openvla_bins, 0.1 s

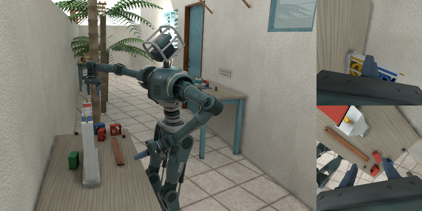R -483 -87 1907, -1 96 27, -93 -11 36, 64. L -117 277 1371, -92 38 -11, -33 -89 -32, 0. Base. Camera 865, 0 -96 -27

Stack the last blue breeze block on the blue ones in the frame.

125 126 150 128 139 131 148 128 128 128 128 128 128 0 128 128 128
